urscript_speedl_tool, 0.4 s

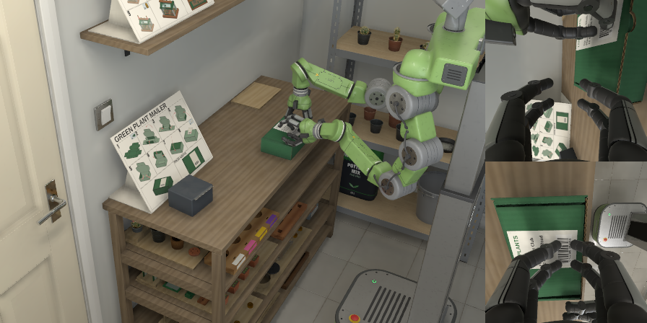R 259 1221 2142, 1 100 -1, 88 -2 -47, 13, tips 18 -14 147, 18 14 147, -18 14 147, -18 -15 147. L 199 1180 2037, -73 34 59, 30 94 -16, 40, tips 19 28 147, 18 -28 146, -18 -28 147, -18 27 147. Base. Camera 1306, 1 55 84, 100 -2 0

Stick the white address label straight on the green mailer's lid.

speedl(in_tool([0.001, 0.003, 0.034, 0.00, 0.00, 0.00]), a=5) # right
rq_move(228) # right
set_thumb([0.000, -0.003, 0.001]) # right
set_index([0.000, 0.000, 0.000]) # right
set_middle([0.000, 0.000, 0.000]) # right
set_ring([0.000, 0.000, 0.000]) # right
speedl(in_tool([0.000, 0.000, 0.001, 0.00, 0.00, 0.00]), a=5) # left
rq_move(174) # left
set_thumb([0.000, 0.000, 0.000]) # left
set_index([0.000, 0.000, 0.000]) # left
set_middle([0.000, 0.000, 0.000]) # left
set_ring([0.000, 0.000, 0.000]) # left
set_base([0.000, 0.000, 0.000])
